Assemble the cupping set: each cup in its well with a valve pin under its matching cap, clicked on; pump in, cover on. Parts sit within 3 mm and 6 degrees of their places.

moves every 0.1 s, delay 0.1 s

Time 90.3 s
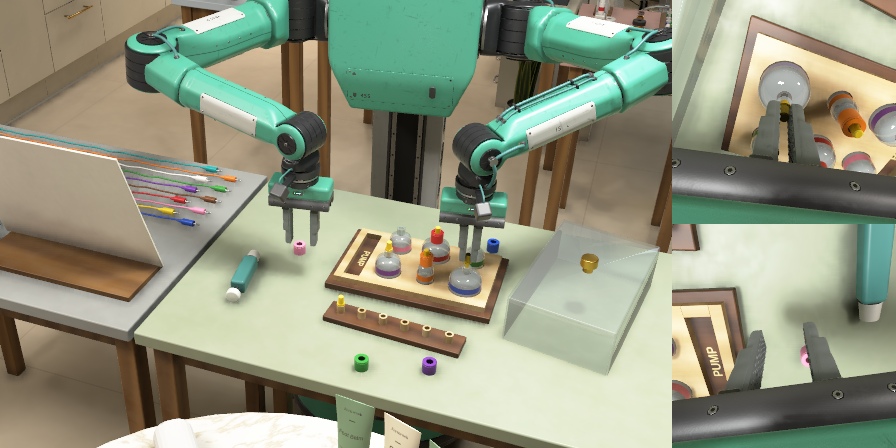C533 R486729581500600500402500520036e414662638 L563726563501600501402501518009e643643599

L500503501
hold
hold
L500499501500500500532
hold
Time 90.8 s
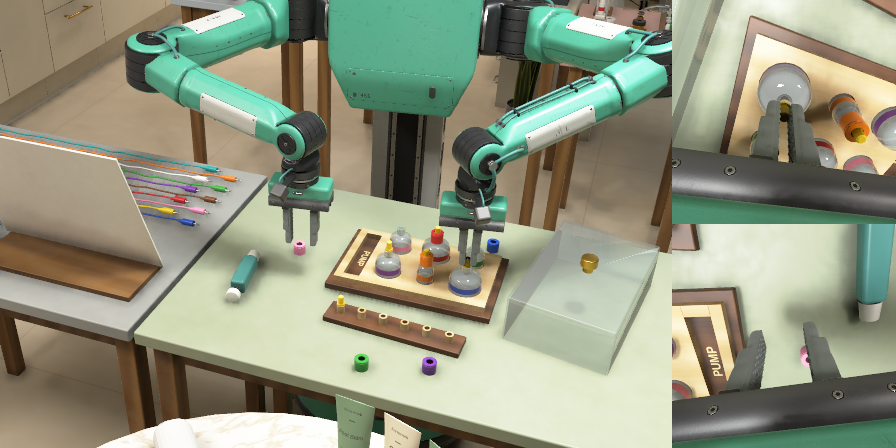C533 R486729581500600500402500520036e414662638 L563727563501600501402501518009e643644599

hold
hold
L499497501499500500500
L497488498498500501500
L492479493497500501500
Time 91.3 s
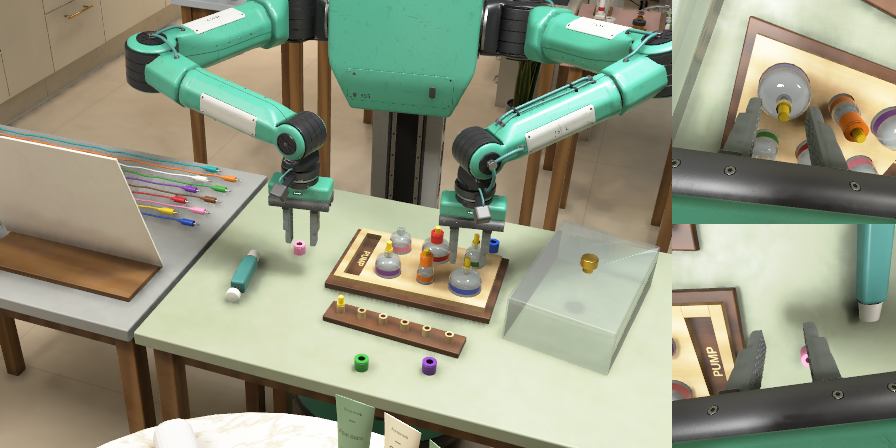C533 R486729581500600500402500520036e414662638 L562726563501600500402501518041e643644599

L479483479494500501500e479492492
L465493465491500501500e464497485
L458504458490500501500e456505482
L457510456489500502500e453511482
L457514456489500502500e452515484
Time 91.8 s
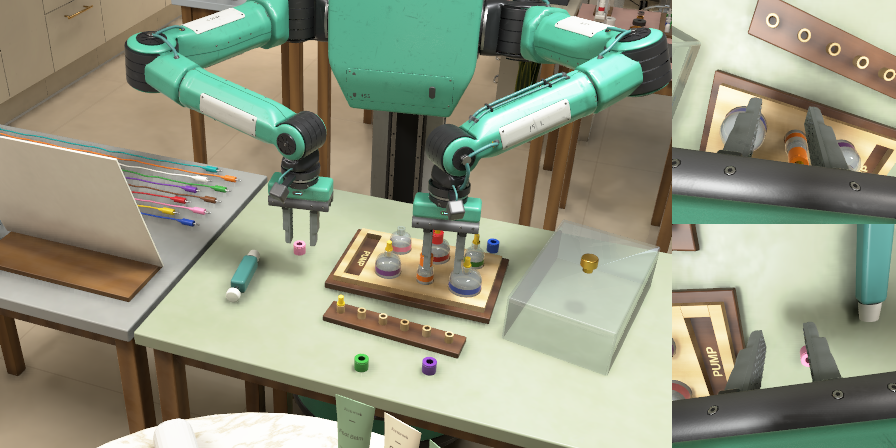C533 R486729581500600500402500520036e414662638 L547723547499599487402501518041e631642595

L457515457489500502500e450518486
L457515457489500502500e449519489
L458515458489500502500e449522492
L461517461489500502500e451524495
L466519466490500502500e453526497
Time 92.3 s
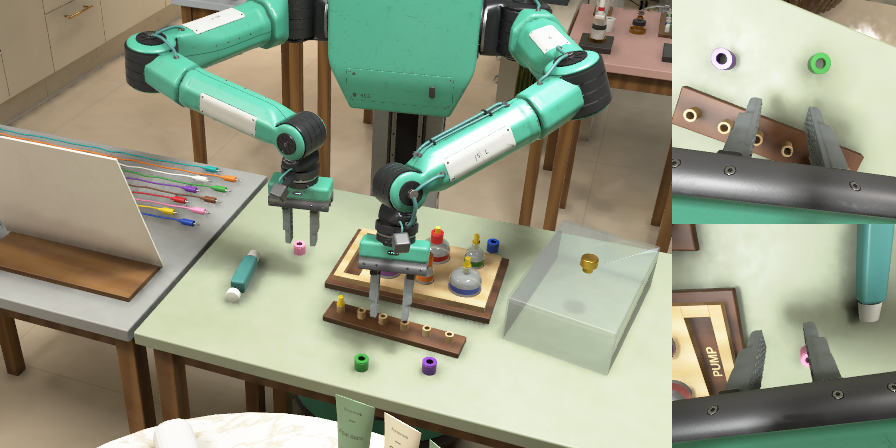C533 R486729581500600500402500520036e414662638 L524731524495595469402501518041e605650589

L478518477492500501500
L489516487495500501500
L497509495
L500503499
hold
